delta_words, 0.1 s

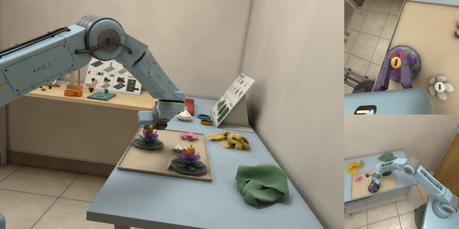R -37 306 1039, -30 67 68, 92 0 40, 22. Base. Camera 389, 3 24 97, 99 -12 0

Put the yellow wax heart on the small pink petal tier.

R down 3 close 6 B500500500
